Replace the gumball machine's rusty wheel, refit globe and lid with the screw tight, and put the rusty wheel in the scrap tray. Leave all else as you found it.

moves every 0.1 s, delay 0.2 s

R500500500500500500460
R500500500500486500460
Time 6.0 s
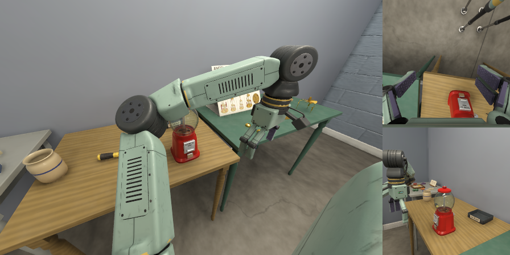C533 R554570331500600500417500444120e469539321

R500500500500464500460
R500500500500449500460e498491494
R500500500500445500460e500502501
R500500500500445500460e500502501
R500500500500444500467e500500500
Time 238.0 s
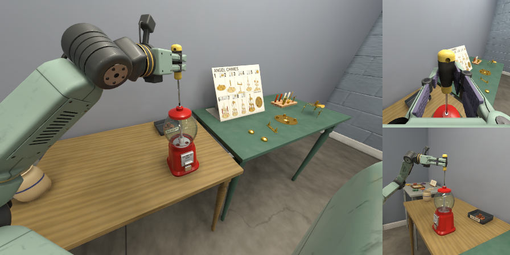C533 R487512364542512590591501458031e406561268

R500503502500521500500
R500503502500520500500
R500503502500521500500
R501503502500521500500
R501503502500521500500
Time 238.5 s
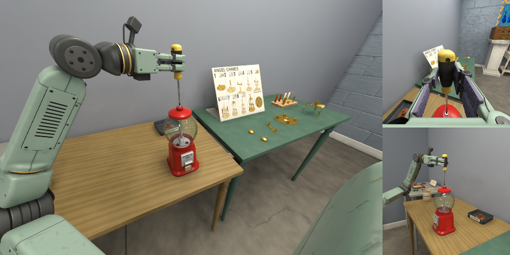C533 R487512365572512569569502428031e407576280

R501503502500521500500
R500503502500521499500
R501503502500520499500
R501503502499521500500
R502503502499521500500
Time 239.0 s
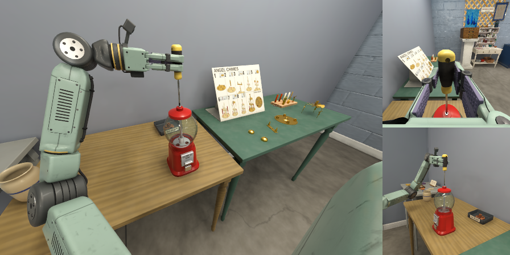C533 R486512365592512538538502407031e415581295

R502503502500521500500
R501503501500521499500
R501503501499520499500
R502502501499518499500
R502499501499509500500
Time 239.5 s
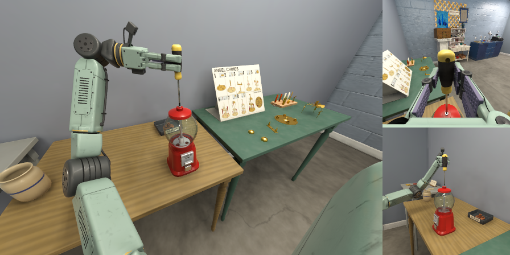C533 R486512366599512501501502400031e426576308

R502496500499497500500
R500494499500487499500
R500495499500482499500
R499498499500480499500e478516481
R499500499500480499500
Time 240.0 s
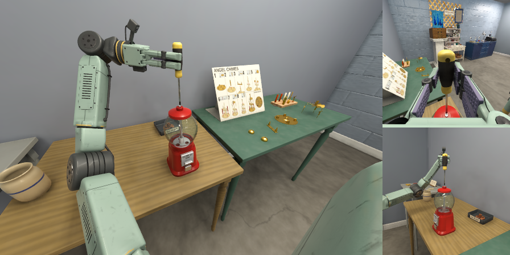C533 R487510366599512501501501400031e429573310

R499500499500480500500
R500500499500480500500
R500499499500480500500
R500500499500480500500
R500500499500480500500
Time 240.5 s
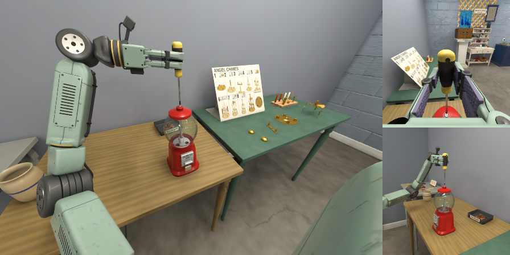C533 R487510365592512538538501407031e418579298

R500500499500480500500
R500500499500480500500
R500500499500480500500
R500500499500480500500
R500500499500480500500
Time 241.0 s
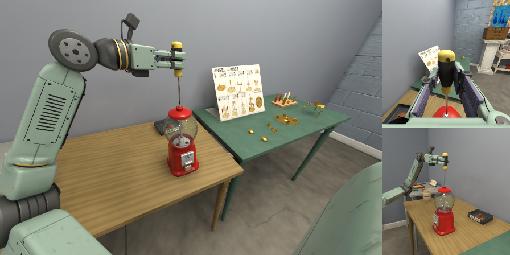C533 R487510365572512568569501427031e409576283

R501500499500480500500e496470472
R501500499500480500500
R501500499500480500500e503468482
R500499499500480500500e507468489
R500500499500480500500
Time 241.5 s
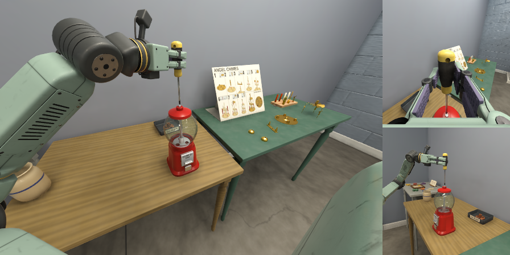C533 R487510365542512590590502457031e405560267

R501500499500480500500
R501500499500483499500
R501501499500487499500e511481506
R500501500500493500500
hold
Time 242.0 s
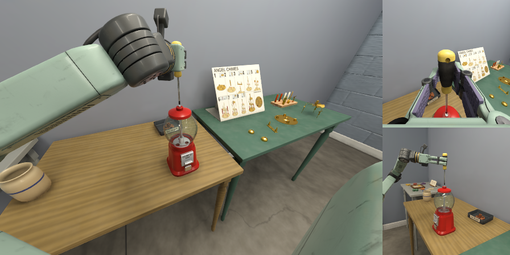C533 R487510364510512599599501490031e411543262

hold
hold
R500504500
R500508500500501500500
R499507501500508500500
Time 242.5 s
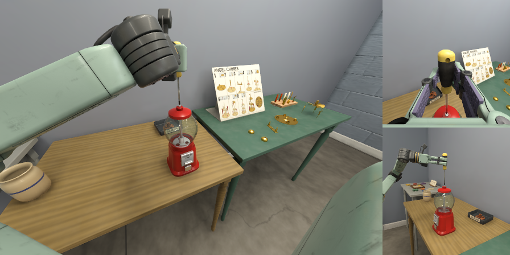C533 R488510364506512599600501494031e412541264

R499503501499516500500
R498503502499520500500
R499503502499521500500
R499503502500521500500
R499503501500521500500
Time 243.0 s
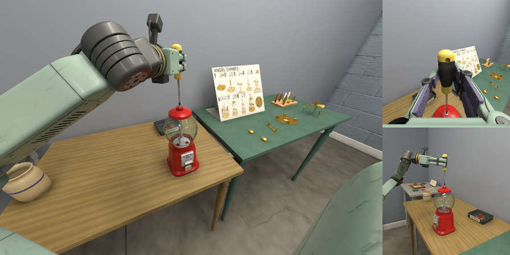C533 R487512364528512595596501472031e407552264

R499503502500521500500e499537522
R500503502500521500500
R500503502500521500500
R500503502500521500500
R500503502500521500500
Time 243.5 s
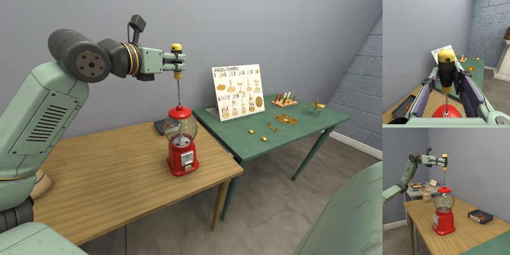C533 R487511365561512579579501439031e405570273

R500503502500521500500
R501503502500521500500
R501503502500521500500
R501503502500520500500
R501503502500520499500
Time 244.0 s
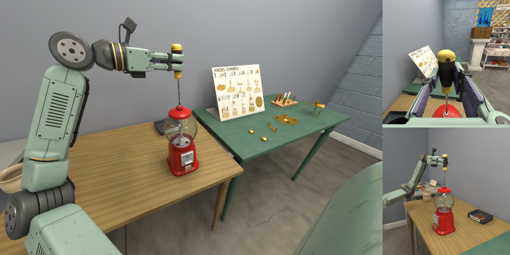C533 R487511365585512551551502414031e411579289

R501503502500521499500
R501503502499521499500
R502503502499521500500
R502503501500521500500
R501503501500521499500
